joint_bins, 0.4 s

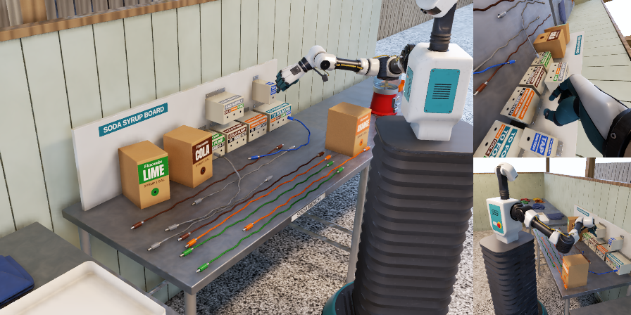R joints 2 66 110 59 -49 -42, 509 -470 282, 48 -41 -78, 65 76 0, 10, tips 15 29 124, 15 65 125, 6 44 74, -10 40 66, -22 39 60. Torso joints 432. Base. Camera 513 1796 1053, 8 -89 -44, -100 -9 1

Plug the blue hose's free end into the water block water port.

126 130 127 130 131 128 27 128 128 128 128 128 128 128 128 128 128 128 128 128 128 128 128 177 196 120
